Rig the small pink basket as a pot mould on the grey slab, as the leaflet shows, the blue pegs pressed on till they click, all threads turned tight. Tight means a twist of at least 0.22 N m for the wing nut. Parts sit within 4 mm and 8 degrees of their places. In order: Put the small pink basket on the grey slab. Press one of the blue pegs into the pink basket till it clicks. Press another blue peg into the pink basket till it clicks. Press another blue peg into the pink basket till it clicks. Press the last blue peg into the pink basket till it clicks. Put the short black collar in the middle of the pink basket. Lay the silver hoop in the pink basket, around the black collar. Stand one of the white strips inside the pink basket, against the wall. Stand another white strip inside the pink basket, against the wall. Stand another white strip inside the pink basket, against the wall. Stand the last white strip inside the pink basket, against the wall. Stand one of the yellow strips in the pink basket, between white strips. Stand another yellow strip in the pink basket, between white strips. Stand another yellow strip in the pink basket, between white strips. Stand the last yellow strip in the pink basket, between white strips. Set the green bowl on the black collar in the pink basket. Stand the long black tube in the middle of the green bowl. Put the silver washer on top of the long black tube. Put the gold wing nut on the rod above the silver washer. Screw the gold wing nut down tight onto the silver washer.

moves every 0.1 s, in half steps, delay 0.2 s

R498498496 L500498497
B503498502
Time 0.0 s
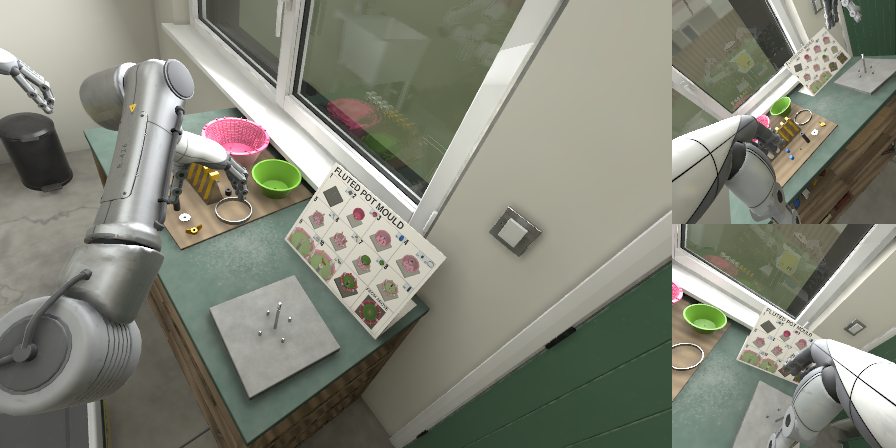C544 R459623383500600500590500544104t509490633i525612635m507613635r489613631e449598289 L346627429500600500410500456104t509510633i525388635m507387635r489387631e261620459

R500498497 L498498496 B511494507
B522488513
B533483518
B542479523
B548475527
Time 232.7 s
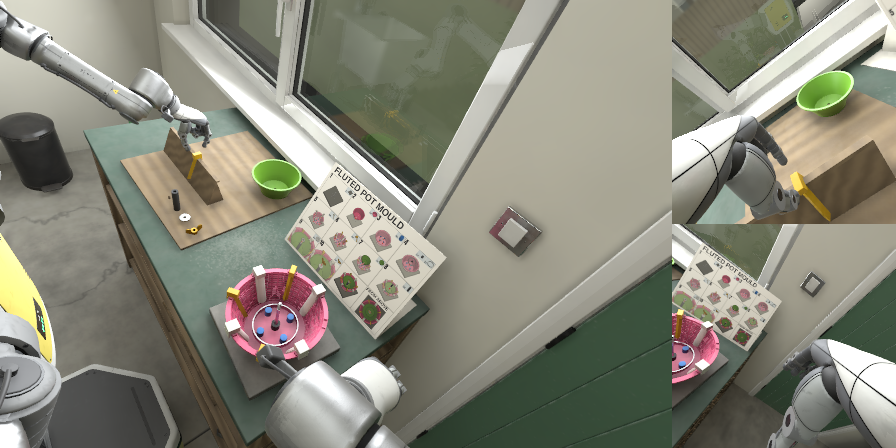C544 R530634293500600500579500561104t509490633i525612635m506613635r489613631e462587205 L421680496501600500425500434022t514476634i517423635m507453580r489456571e320598461

L499512499501500501500
L499526499t500499500i499501500
L499532499t500495499i500503499
L499530499t500498500i499501500
L499522499t500497500i500502500
L499514499t500494499i501506499m500500498r500500498
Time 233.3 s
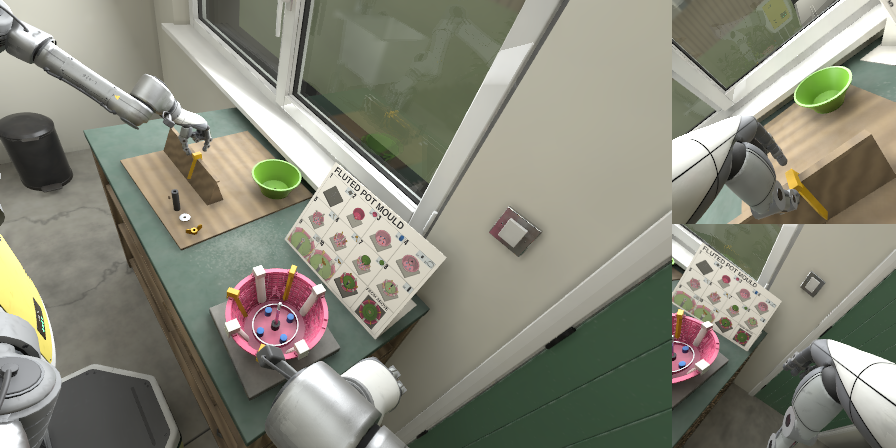C544 R530634293500600500579500561104t509490633i525612635m506613635r489613631e462587205 L421685496500600500425500434021t514475634i516424635m507453580r489456571e322600462

Lt500499500i500501500m500501500r500501500
Lt500503500i500499500m500500501
L497498500i499497501r500500501
Lt500498500i499502500
Li500504500
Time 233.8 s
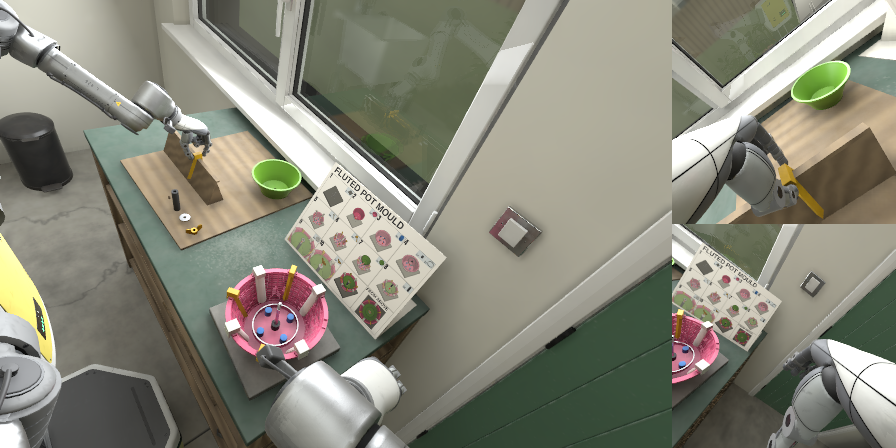C544 R530634293500600500579500561104t509490633i525612635m506613635r489613631e462587205 L422689496500600500425500434016t515472634i517426635m507453580r489457571e323601463

Lt501496500i500505500
Lt500497500i500504500
Lt500497500i500505500
Lt500501500i500501500
Lt501487497i502514496m500500498r500500498
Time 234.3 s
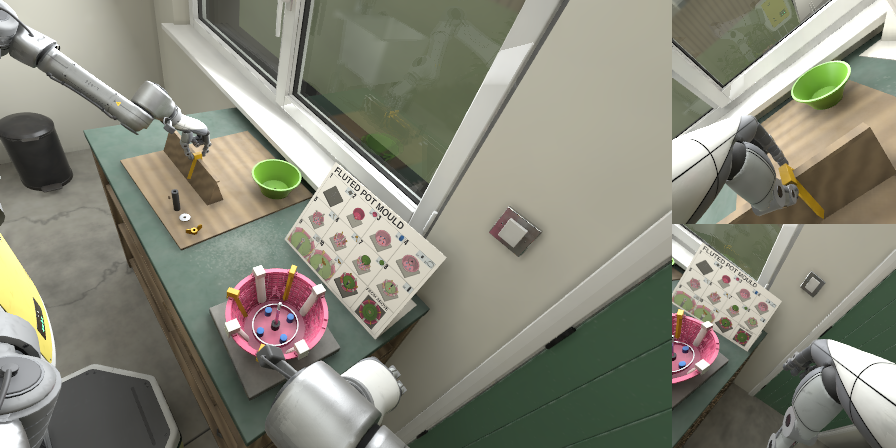C544 R530634293500600500579500561104t509490633i525612635m506613635r489613631e462587205 L421689496500600500425500434013t515470634i516429636m507453580r489457571e322601463

Lt503473490i505527489m500500496r500500497
Lt504463485i506535484r500500497
Lt504465485m500500497r500500497
Lt504465485i504534484m500500497r500500497
Lt504465485m500500497r500500497
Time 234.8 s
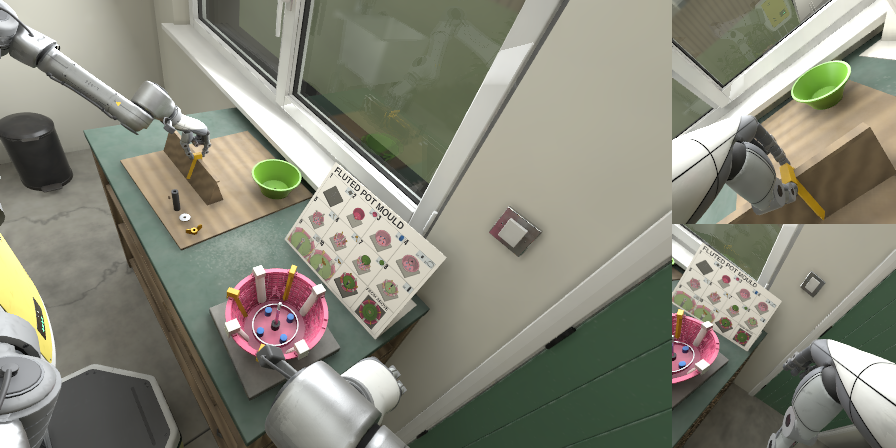C544 R530634293500600500579500561104t509490633i525612635m506613635r489613631e462587205 L421689496500600500425500434010t516468634i519431635m507453577r489457568e322601463

Lt504465485m500500497r500500497
Lt504465485m500500497r500499497
Lt504465485m500500497r500499497
L499486499t504465485m500500497r500499497
L499466499t504465485m500500497r500499498
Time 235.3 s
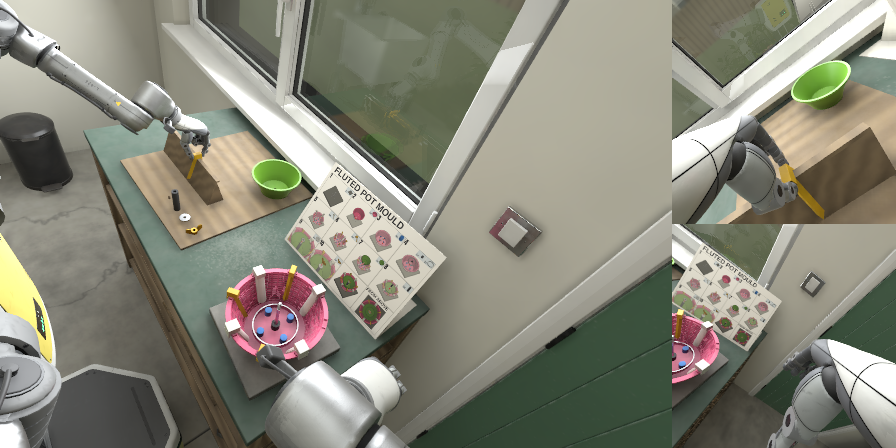C544 R530634293500600500579500561104t509490633i525612635m506613635r489613631e462587205 L421689496500600500425500434010t516468634i517431635m507453572r489456563e322601463

L499434499500502500500t504465485m500499497
L499400499500504500500t504465485r499498499
L509394483500508500500t504465485e491468484
L529418458499512501500t504465485e512468492
L550450434499516501500t504465485e532476502
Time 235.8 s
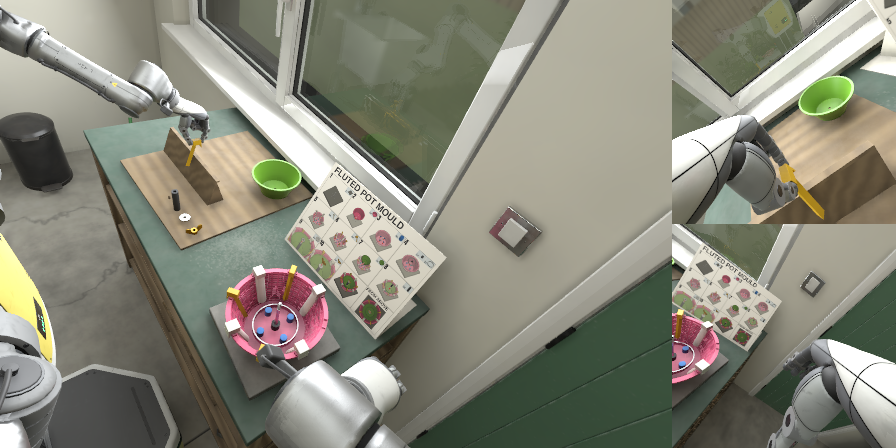C544 R530634293500600500579500561104t509490633i525612635m506613635r489613631e462587205 L422672496501600500423501436010t516468634i517431635m507452568r489454560e319597460

L568478414501518501500t504465485e549482511
L576494403500518500500t504465485e563482515
L576498397500518500500t504465485e573482513
L575496396500518500500t504465485e579482511
L574498397499518499500t504465485e585484508
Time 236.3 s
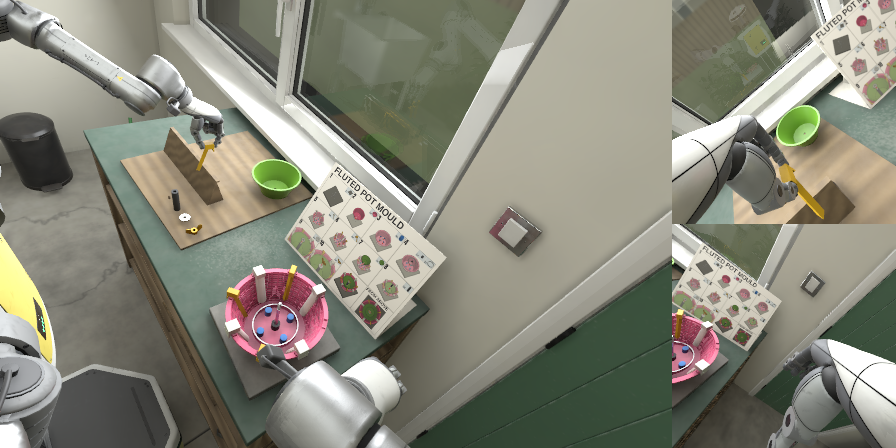C544 R530634293500600500579500561104t509490633i525612635m506613635r489613631e462587205 L438663475500600500414500449010t516468634i517431635m507452568r488453560e327591461

L575498399499518499500t504465485e590486505
L575496399499518499500t504465485e596486500
L575498399499516499500t504465484e598488496
L575496399499518499500t504465484e602490489
L574496400499518499500t504465485e602490483
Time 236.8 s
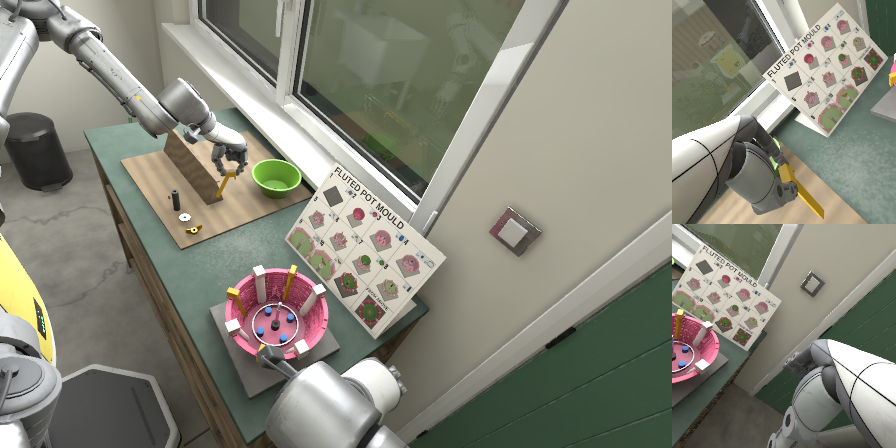C544 R530634293500600500579500561104t509490633i525612635m506613635r489613631e462587205 L460663447499600500407500464010t516468634i517431635m507452568r488453560e351586462

L574496400499518499500t504465485e604492476
L576496400499518499500t504465485e604496470
L576496400499518499500t504465485e603498463
L574498400500516497500t504465485e600500458
L574496400500516497500t504465485e598502452
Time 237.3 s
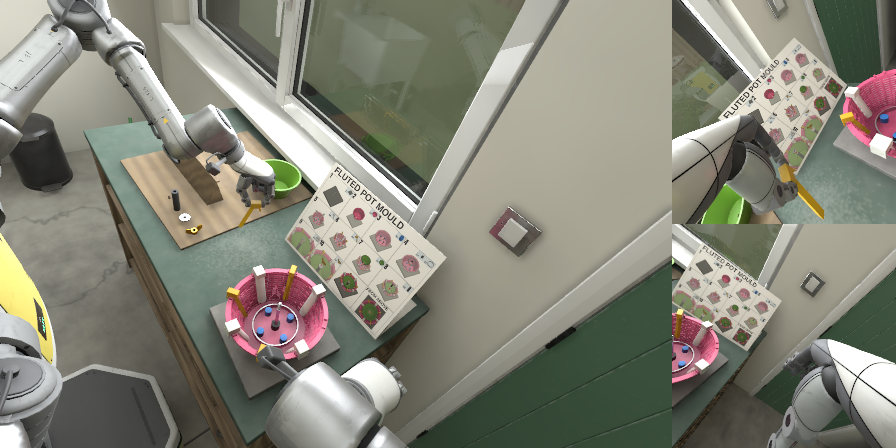C544 R530634293500600500579500561104t509490633i525612635m506613635r489613631e462587205 L481663419499600500402499480010t516467634i517431635m507452568r488453560e379583457

L575496402499518499500t504465485e595504446
L575496402499518499500t504465485e592506440
L575496402500518497500t504465485e588508436
L575494402500518497500t504465485e584512429
L575496402500516497500t504465485e580516424
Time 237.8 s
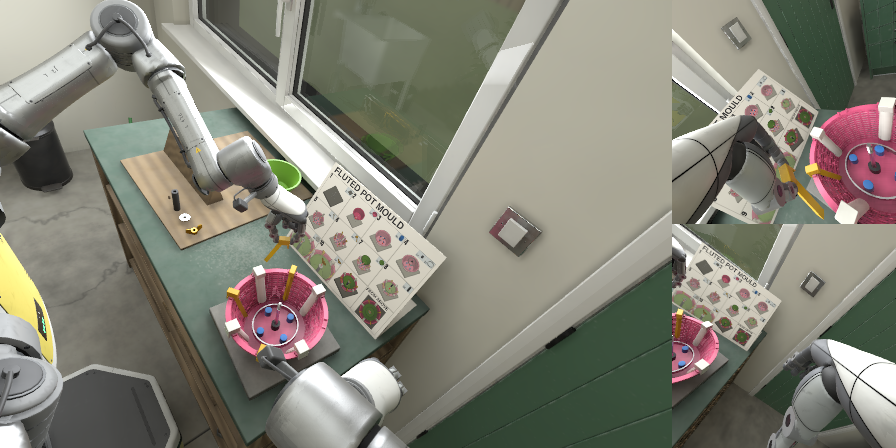C544 R530634293500600500579500561104t509490633i525612635m506613635r489613631e462587205 L503662391499600500400499496010t516467634i517431635m507452568r488453560e406582442

L575496402500516497500t504465485e576520420
L575496405500518497500t504465485e572526419
L571498409500518497500t504465485e565530417
L556520428500516497500t504465485e553540434
L532554458499512496500t504465485e541554464
